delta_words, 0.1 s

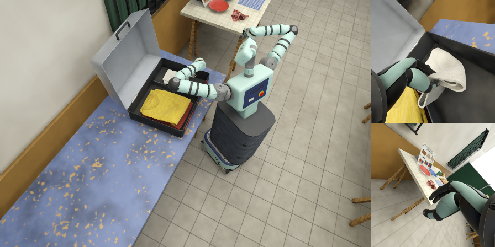R 525 1268 1595, 0 97 25, 0 -25 97, 26, tips 13 20 104, 18 58 105, 4 59 105. L 75 1407 1276, 5 100 -2, 89 -5 -46, 2, tips 11 -35 102, 17 -49 105, 8 -51 106. Base. Camera 1536, 3 86 51, 100 -4 0

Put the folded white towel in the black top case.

L right 5 down 11 near 3 ccw 1 close 2t507470482i499524487m496517491 B500500500
